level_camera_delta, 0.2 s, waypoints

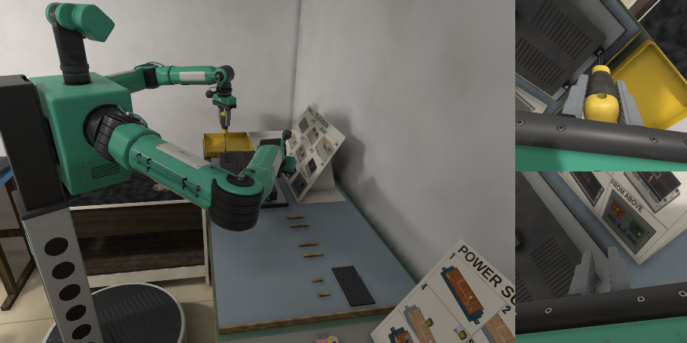R 105 546 1089, 24 70 67, 94 0 -34, 18. L -135 480 1447, 0 100 0, -69 0 73, 33. Base. Camera 684, 1 45 89, 100 -3 0

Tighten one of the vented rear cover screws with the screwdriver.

R500500500 L501500499500441500467 B500500500
